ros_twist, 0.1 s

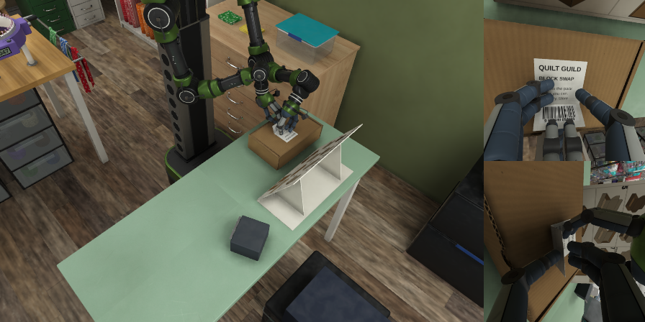R 510 24 119, 81 -5 -58, 58 3 81, 9, tips 0 -13 144, 12 12 145, -12 12 145. L 558 19 106, 2 -17 -99, -2 -99 17, 30, tips 0 25 146, 12 -23 147, -12 -23 146. Base. Camera 1198 -904 1204, -45 46 -77, 70 72 2

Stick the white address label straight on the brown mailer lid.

right_twist: {linear: {x: 0.000, y: 0.000, z: 0.000}, angular: {x: 0.00, y: 0.00, z: 0.00}}
right_gripper: {position: 0.011}
right_thumb: {thumb_x: 0.000, thumb_y: 0.000, thumb_z: 0.000}
right_index: {index_x: 0.000, index_y: 0.000, index_z: 0.000}
right_middle: {middle_x: 0.000, middle_y: 0.014, middle_z: 0.005}
left_twist: {linear: {x: -0.003, y: -0.003, z: -0.017}, angular: {x: 0.00, y: 0.00, z: 0.00}}
left_gripper: {position: 0.030}
left_thumb: {thumb_x: 0.000, thumb_y: 0.000, thumb_z: 0.000}
left_index: {index_x: 0.000, index_y: 0.000, index_z: 0.000}
left_middle: {middle_x: 0.000, middle_y: 0.000, middle_z: 0.000}
cmd_vel: {linear: {x: 0.000, y: 0.000}, angular: {z: 0.00}}
